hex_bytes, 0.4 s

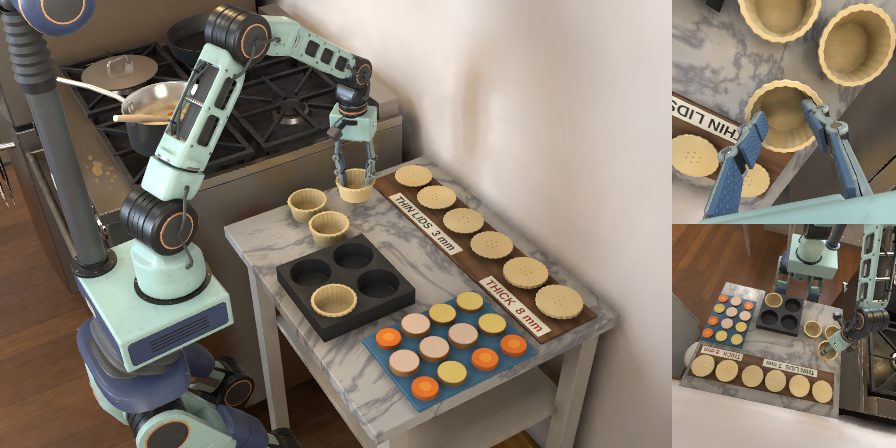R 2 1052 1521, 0 100 0, -96 0 28, 54. Base. Camera 1941, -3 62 79, 100 4 0

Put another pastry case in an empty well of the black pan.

BEF6467318008008009B5800800800
